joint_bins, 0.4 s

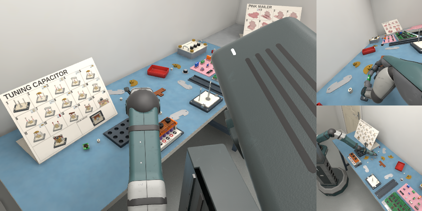R joints 95 52 81 -18 69, 26 -785 50, 50 -67 -54, -80 -60 0, 6, tips 18 30 107, 19 61 108, 6 43 69. Torso joints 564. Base. Camera 103 270 797, -16 -78 -60, -98 18 3

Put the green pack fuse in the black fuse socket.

135 89 170 125 128 7 128 128 128 128 128 128 128 128 128 128 128 128 128
